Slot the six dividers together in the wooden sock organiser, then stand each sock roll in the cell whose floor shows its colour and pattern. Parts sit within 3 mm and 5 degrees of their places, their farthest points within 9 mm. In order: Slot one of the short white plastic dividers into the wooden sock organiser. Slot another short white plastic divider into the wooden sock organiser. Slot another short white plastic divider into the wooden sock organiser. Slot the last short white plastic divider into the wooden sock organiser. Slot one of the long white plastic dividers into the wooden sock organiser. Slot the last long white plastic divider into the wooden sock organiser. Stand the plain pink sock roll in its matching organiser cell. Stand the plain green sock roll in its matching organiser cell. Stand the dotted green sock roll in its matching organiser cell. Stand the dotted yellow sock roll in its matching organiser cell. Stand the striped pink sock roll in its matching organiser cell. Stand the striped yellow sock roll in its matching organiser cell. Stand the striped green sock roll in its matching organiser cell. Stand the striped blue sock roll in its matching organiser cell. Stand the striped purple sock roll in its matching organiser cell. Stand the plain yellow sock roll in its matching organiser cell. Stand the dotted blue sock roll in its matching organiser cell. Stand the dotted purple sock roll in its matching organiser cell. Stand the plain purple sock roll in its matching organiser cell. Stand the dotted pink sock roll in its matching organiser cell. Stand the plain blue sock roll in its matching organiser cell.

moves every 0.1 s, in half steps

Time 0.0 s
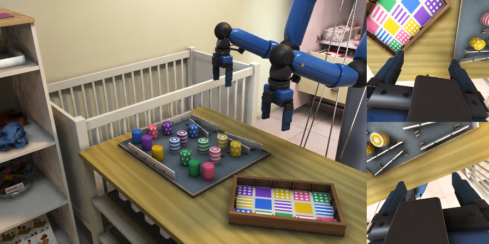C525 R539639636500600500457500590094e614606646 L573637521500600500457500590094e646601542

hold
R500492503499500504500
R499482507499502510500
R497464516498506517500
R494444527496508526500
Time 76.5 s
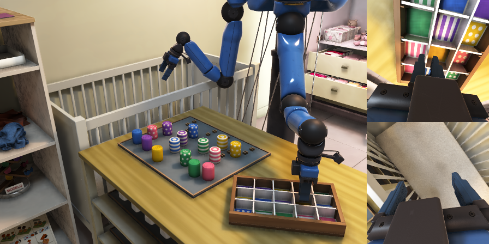C525 R466657723448585503480484597094e552664718 L589681478500600500520500598015e598636556

R500492500e500492500 L500492500e499492499
R500478500e500478500 L500478500e500478500
R500464500e500464500 L500462500e500464500
R501454501e494458500 L500452500e499458499
R501448501e492458500 L500448500e500458497
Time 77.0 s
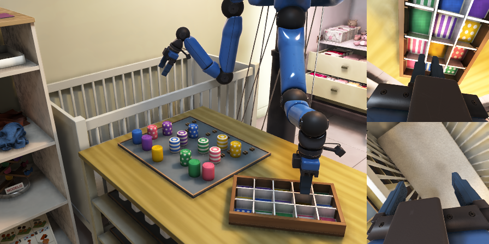C525 R466649723448585503480484597094e551657718 L589673478500600500520500598015e598629556

R500454500e494460500 L500454500e500458500
R500460500e500460500 L500460500e500460500
R500462500e500460500 L500462500e500460500
R500466500e506460500 L501466501e500462500
R500478500e514464499 L501476501e500466503
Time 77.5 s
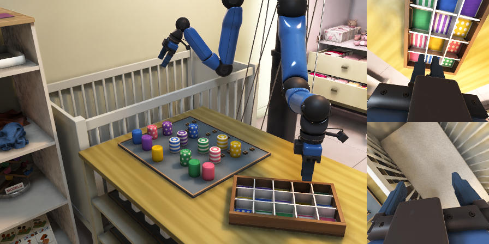C525 R465637723448585503480484597094e550645718 L589661478500600500520500598015e598618555

hold
L500500500
R500498500
hold
hold
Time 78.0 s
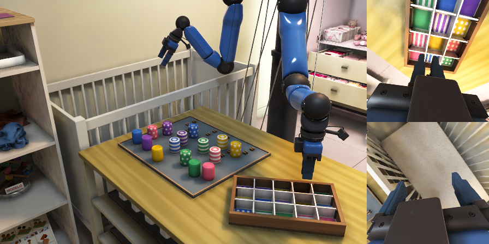C525 R466636723448585503480484597094e552643718 L589660478500600500520500598015e598616556

L491500508500500500540
L478504518501500501540
L459510533500500503540
L442512544499500504540
L428514554502500504531
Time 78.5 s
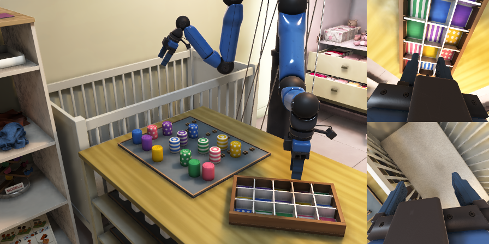C525 R466636723448585503480484597094e552643718 L580662484498600500520501598045e595621561

L421516558502500504500
L420518560500500506500
L421518561502500507500
L421516561503500505500
L420516560503500505500
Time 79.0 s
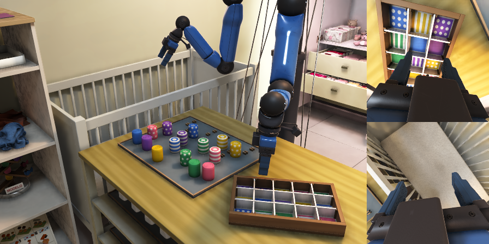C525 R466636723448585503480484597094e552643718 L558667501494600501520500598062e588628573

L421516558502500507500
L423518560500500506500
L421516561500500506500
L421516561502500507500
L420518560
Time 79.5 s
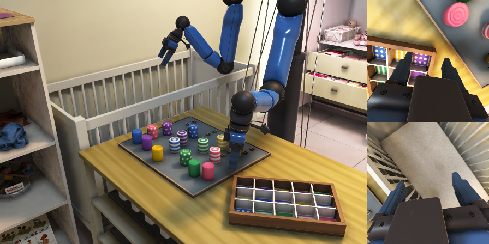C525 R466636723448585503480484597094e552643718 L538671516489599502519500598062e583632583

L423520560502500504500
L428522554502500504500
L439522547502500504500
L458520532
L478516518
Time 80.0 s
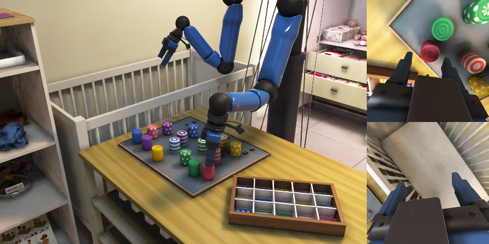C525 R465636723448585503480484597094e552643718 L518678532486599503519500598062e578633589

L492508506
hold
L500500500
hold
L500502500
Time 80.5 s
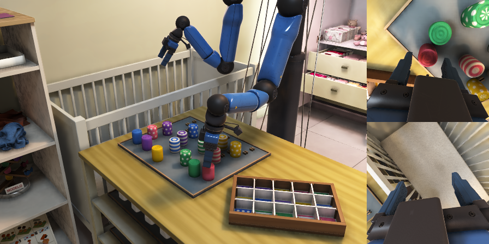C525 R466636723448585503480484597094e552643718 L516679533485599503519500598062e578633590

L501518501
L503536503
L501540501
L500532500500500500469
L500518500
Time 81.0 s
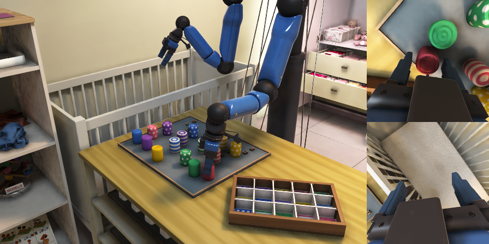C525 R466636723448585503480484597094e552643718 L517688533486599503519499598062e579634590

L500506500
hold
hold
hold
hold
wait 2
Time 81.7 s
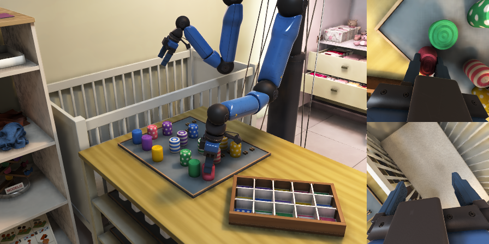C525 R466636723448585503480484597094e552643718 L517688533485599503519500598031e579634590

L500486500
L503470500
L515450489
L531438477500498500500
L553446459500488500500
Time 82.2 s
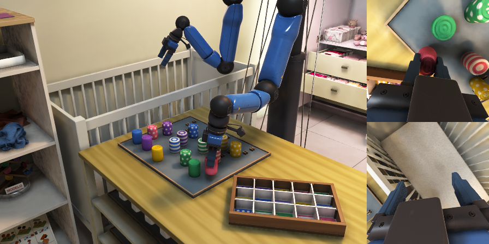C525 R465636723448585503480484597094e552643718 L520678530485599503519500598031e580634589

L571464445500476500500
L580480440500468500500
L583490437500466500500
L584496436500466500500
L584498436499466499500
